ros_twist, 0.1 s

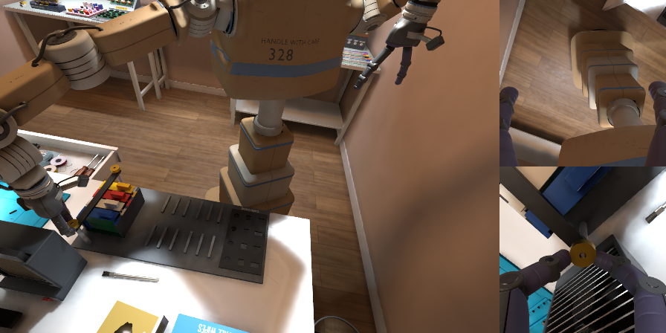R 261 -690 121, 0 -1 -100, 97 24 -1, 19, tips 0 -19 145, 0 17 145. L 282 144 438, 0 0 -100, 0 -100 0, 126, tips 0 75 146, 0 -74 147. Base. Camera 682 -431 689, -61 33 -72, 37 92 11

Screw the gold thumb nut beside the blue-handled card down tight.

right_twist: {linear: {x: 0.001, y: 0.001, z: 0.009}, angular: {x: 0.00, y: 0.00, z: 0.00}}
right_gripper: {position: 0.023}
right_thumb: {thumb_x: 0.000, thumb_y: -0.026, thumb_z: 0.001}
right_index: {index_x: 0.000, index_y: 0.024, index_z: 0.003}
left_twist: {linear: {x: -0.002, y: 0.004, z: 0.000}, angular: {x: 0.00, y: 0.00, z: 0.00}}
left_gripper: {position: 0.126}
left_thumb: {thumb_x: 0.000, thumb_y: 0.000, thumb_z: 0.000}
left_index: {index_x: 0.000, index_y: 0.000, index_z: 0.000}
cmd_vel: {linear: {x: 0.000, y: 0.000}, angular: {z: 0.00}}
